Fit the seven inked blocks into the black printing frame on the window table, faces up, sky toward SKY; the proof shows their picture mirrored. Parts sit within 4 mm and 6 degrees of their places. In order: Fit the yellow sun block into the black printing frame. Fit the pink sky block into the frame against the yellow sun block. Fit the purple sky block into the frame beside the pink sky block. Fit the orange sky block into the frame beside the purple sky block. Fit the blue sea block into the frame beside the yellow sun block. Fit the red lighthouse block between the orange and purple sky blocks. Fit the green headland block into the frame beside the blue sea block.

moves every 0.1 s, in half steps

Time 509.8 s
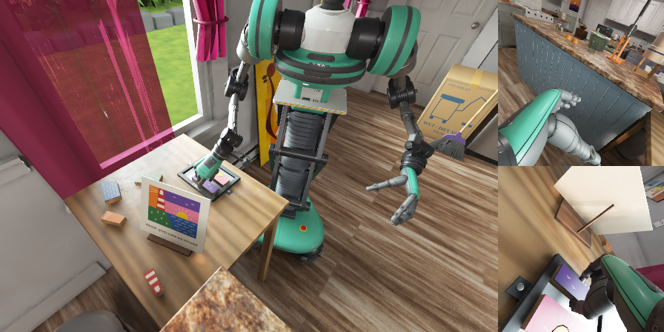C545 R462675402474595517436496423021t515520624i515568625m507545563r490543556l478542551e490622498 L606640355421558479473498596096t515512623i521394624m504394625r487393622l472396602e660611470

Rt500492500i500512501m500499504r500498503l500499503
Ri501514500m500498507r500499503
Rt500496500i501514500m500498507r500498506l501498506
Ri501510500m500500506
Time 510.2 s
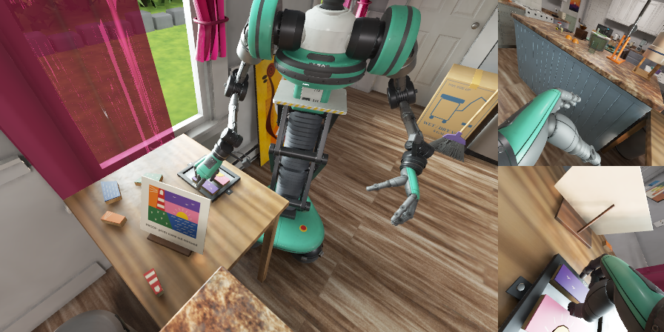C545 R462675402474595517436497423033t515514624i515581625m507543569r490542560l478540554e490622498 L606640355421558479473498596096t515512623i521394624m504394625r487393622l472396602e660611470

Ri500502500m500500504r500500504l500500503
Ri500496500m500500503r500500502l500500502
Rr500500502
Ri500496500
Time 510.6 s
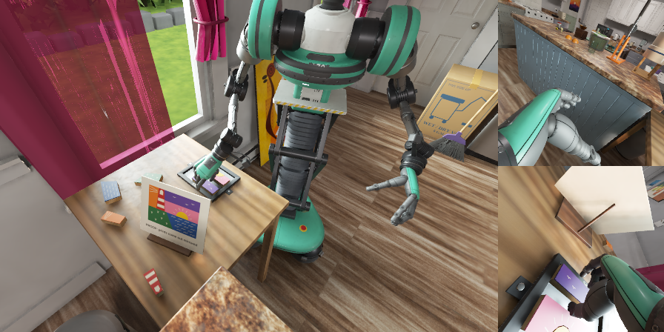C545 R462675402475595517436497423033t515514624i515581625m507543574r490541564l478539558e490622498 L606640355421558479473498596096t515512623i521394624m504394625r487393622l472396602e660611470

Rr500500501l501500501
Rr500499501l501500501
hold
R500488500
R500468500e488494503
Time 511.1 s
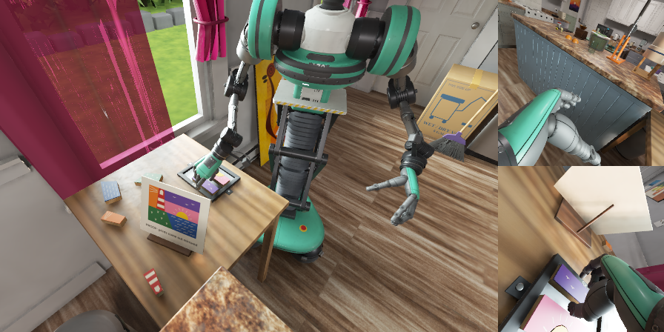C545 R462674402475595517436497423032t515514624i515579625m507543574r490540566l479539559e489622498 L606640355421558479473498596096t515512623i521394624m504394625r487393622l472396602e660611470

R485454503497496495500
R461452507491490485500
R435456507488484480500
R415458504485482477500
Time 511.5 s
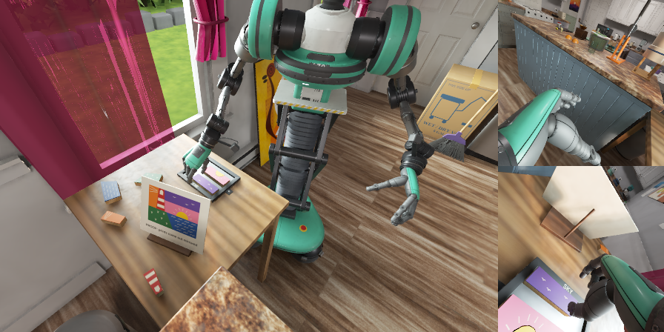C545 R453664402484598509442498418032t515514624i515579625m507543574r490540566l479539559e482617502 L606640355421558479473498596096t515512623i521394624m504394625r487393622l472396602e660611470

R403464496486482476500
R399468488487484474500
R401470480487484474500
R404470469487484474500
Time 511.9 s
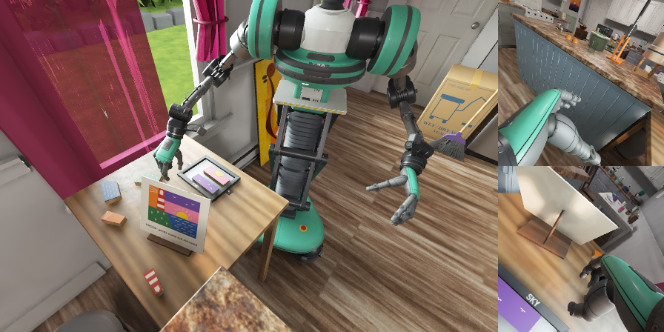C545 R432658399501600499453500412032t515514624i515579625m507543574r490540566l479539559e468608503 L606640355421558479473498596096t515512623i521394624m504394625r487393622l472396602e660611470

R409470460489484476500
R412472453489484476500
R416476445490484474500
R421482439490484474500
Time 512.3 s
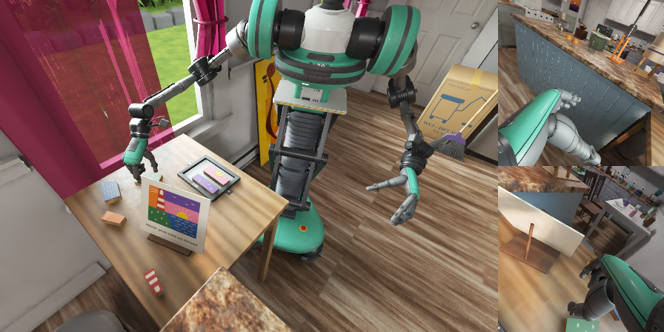C545 R414652388520598493463501407032t515514624i515579625m507543574r490540566l479539559e455601489 L606640355421558479473498596096t515512623i521394624m504394625r487393622l472396602e660611470

R432492441492486475500
R449506449492486475500
R472512465493486479500
R491508482498492490500
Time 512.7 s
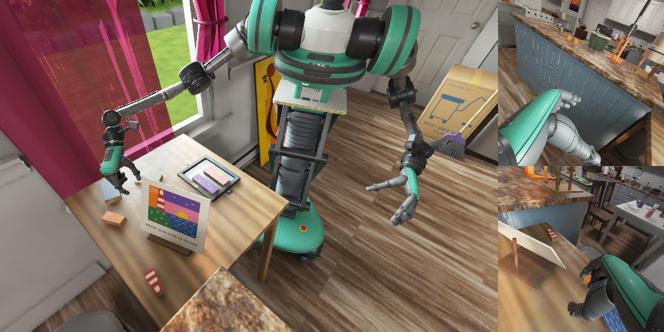C545 R405653379537593491473501404032t515514624i515579625m507543574r490540566l479539559e452597465 L606640354421558479473498596096t515512623i521394624m504394625r487393622l472396602e660611470

hold
hold
R500500503500500500500
hold
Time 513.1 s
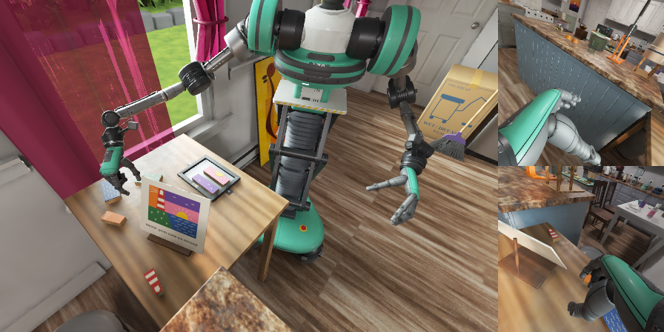C545 R406653379537593492474502404032t515514624i515579625m507543574r490540566l479539559e452597463 L606640355421558479473498596096t515512623i521394624m504394625r487393622l472396602e660611470

hold
hold
R500498500 L500502500
Re500508503 L500506500e500508500
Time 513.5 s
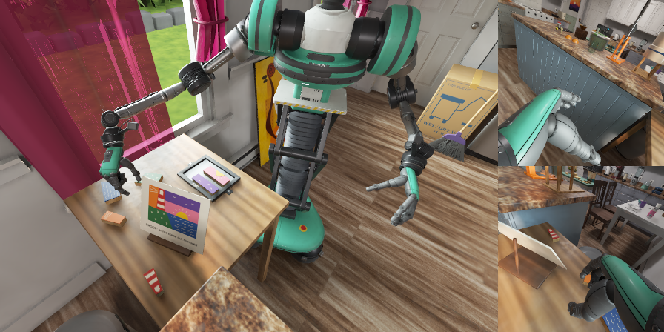C545 R406653379537593492473502404032t515514624i515579625m507543574r490540566l479539559e452597463 L606641355421558479473498596096t515512623i521394624m504394625r487393622l472396602e660611470

L500510500e500512500
Re497516507 L500514500e500516500
Re495516509 L500516500e499516502
R500498500e495518509 L500520500e499520502
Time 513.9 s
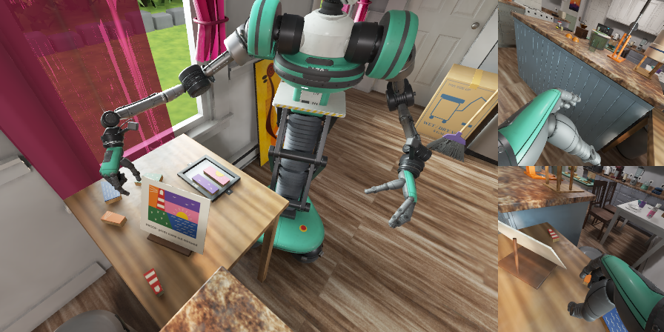C545 R406653379537593492473502404032t515514624i515579625m507543574r490540566l479539559e452600464 L606644355421558479473498596096t515512623i521394624m504394625r487393622l472396602e660614470

Re494520511 L500522500e500524500
Re494524511 L500524500e500526500
R500498500e492526509 L500528500e500528500
Re491528511 L500532500e500530500
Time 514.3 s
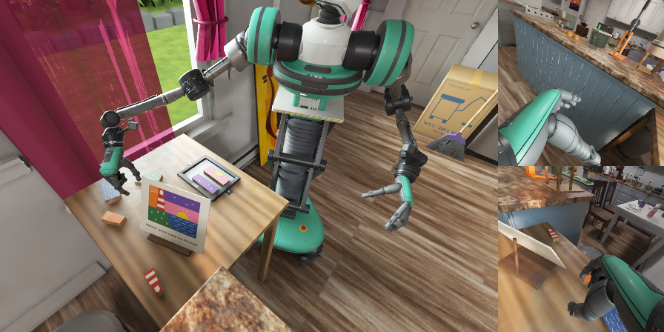C545 R405653379536593492473502404032t515514624i515579625m507543574r490540566l479539559e450604466 L606650355421558479473498596096t515512623i521394624m504394625r487393622l472396602e660619470

R500496500e491530511 L500534500e500534500
Re491532511 L502536501e500536500
Re490530510 L502538501e500536500
Re490532510 L500542500e500538500
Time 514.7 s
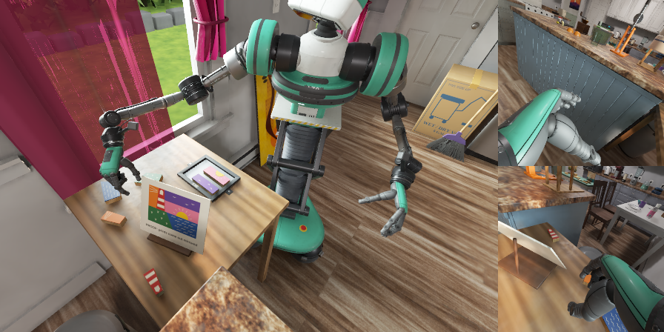C545 R406653379537593492473502404032t515514624i515579625m507543574r490540566l479539559e448611468 L606658355421558479473498596096t515512623i521394624m504394625r487393622l472396602e660626470

Re488532508 L500542500e498538499
Re489534507 L500544500e498538499
R500496500e489532507 L500544500e498538499
Re489532504 L500546500e500538497
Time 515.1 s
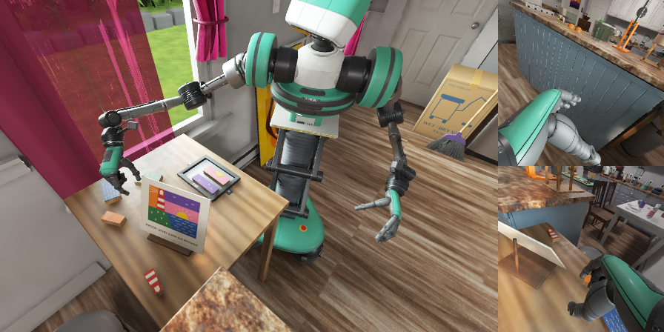C545 R406653379536593492473502404032t515514624i515579625m507543574r490540566l479539559e446618470 L606668355421558479473498596096t515512623i521394624m504394625r487393622l472396602e659634470

Re489532504 L500546500e501536498
Re489532504 L500548500e501536498
Re490532502 L500548500e500538497
Re489532501 L500546500e498538499
